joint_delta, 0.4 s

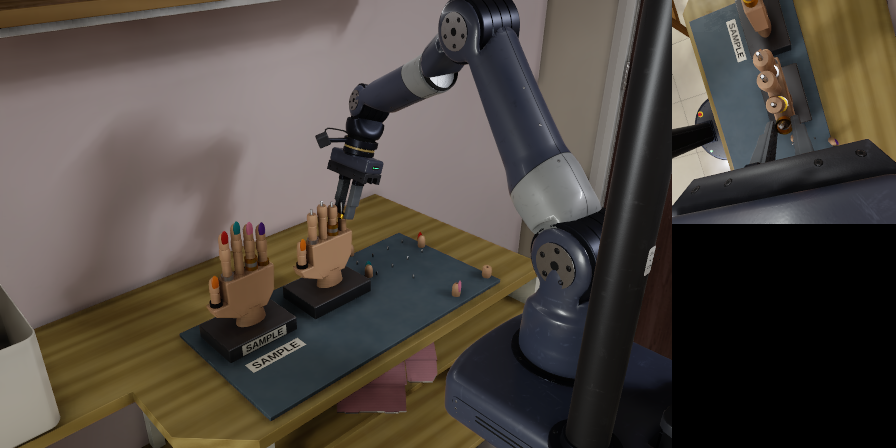R joints 8 46 71 21 67 -108, 580 0 190, 0 33 -94, 100 1 0, 23. Torso joints 550. Base. Camera -308 746 745, 69 -56 -45, -64 -77 -3

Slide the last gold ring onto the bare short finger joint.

R442489506368468613477 B500500500
